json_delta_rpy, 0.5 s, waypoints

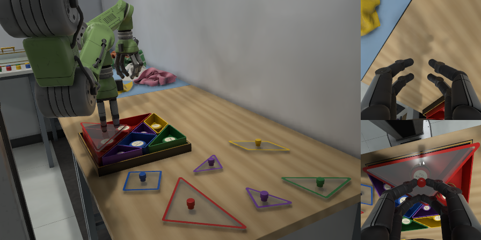R 210 62 84, 0 -1 -100, 19 98 0, 12, tips 18 -12 147, 18 16 146, -18 5 143, -18 -5 143. L 411 455 134, 0 0 -100, 63 -78 0, 30, tips 18 23 146, 18 -23 146, -18 -23 147, -18 23 147. Base. Camera 2 -852 444, 41 84 -36, 89 -45 -5

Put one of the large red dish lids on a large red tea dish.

{"right": {"position": {"x": 0.3, "y": -2.2, "z": -8.9}, "rotation": {"roll": 0.0, "pitch": 2.1, "yaw": -0.5}, "grip": 0.00, "thumb": {"thumb_x": 0.0, "thumb_y": 17.1, "thumb_z": -9.1}, "index": {"index_x": 0.0, "index_y": -25.8, "index_z": -11.9}, "middle": {"middle_x": 0.0, "middle_y": -14.9, "middle_z": -7.9}, "ring": {"ring_x": 0.0, "ring_y": 14.9, "ring_z": -7.9}}, "left": {"position": {"x": -0.2, "y": -0.4, "z": 0.3}, "thumb": {"thumb_x": 0.0, "thumb_y": 0.2, "thumb_z": 0.1}, "index": {"index_x": 0.0, "index_y": -0.3, "index_z": -0.1}, "middle": {"middle_x": 0.0, "middle_y": -0.3, "middle_z": 0.1}, "ring": {"ring_x": 0.0, "ring_y": 0.3, "ring_z": 0.1}}, "base": {"forward": -0.1, "left": 0.0, "turn_left": 0.0}}
